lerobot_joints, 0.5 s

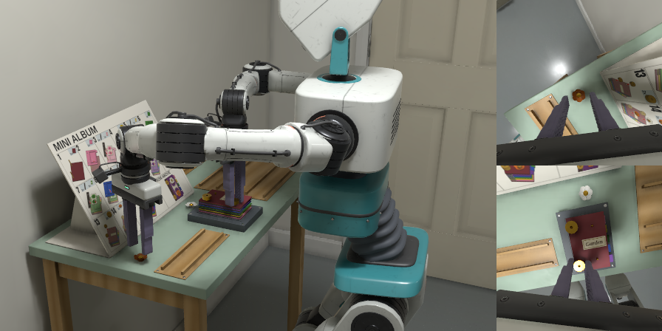R joints 90 11 -88 112 91 -92 125, 321 16 61, 0 0 -100, -41 -91 0, 24. L joints 109 50 -119 102 -81 73 -68, 465 264 29, 0 0 -100, 90 -44 1, 46. Torso joints 297. Base. Camera -188 1409 728, 30 -88 -36, -95 -32 0
{"right_j1.pos": 89.8, "right_j2.pos": 11.2, "right_j3.pos": -87.8, "right_j4.pos": 112.2, "right_j5.pos": 90.6, "right_j6.pos": -92.2, "right_j7.pos": 125.3, "right_grip.pos": 19, "left_j1.pos": 109.0, "left_j2.pos": 49.6, "left_j3.pos": -119.2, "left_j4.pos": 102.0, "left_j5.pos": -80.7, "left_j6.pos": 73.2, "left_j7.pos": -68.1, "left_grip.pos": 36, "t1.pos": 296.8, "forward.pos": 0.0, "left.pos": 0.0, "turn_left.pos": 0.0}

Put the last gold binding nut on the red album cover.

{"right_j1.pos": 90.1, "right_j2.pos": 11.4, "right_j3.pos": -88.3, "right_j4.pos": 112.5, "right_j5.pos": 90.5, "right_j6.pos": -91.5, "right_j7.pos": 168.7, "right_grip.pos": 30, "left_j1.pos": 109.0, "left_j2.pos": 49.6, "left_j3.pos": -119.2, "left_j4.pos": 102.0, "left_j5.pos": -80.7, "left_j6.pos": 73.2, "left_j7.pos": -68.1, "left_grip.pos": 36, "t1.pos": 296.6, "forward.pos": -0.2, "left.pos": 0.0, "turn_left.pos": 0.0}
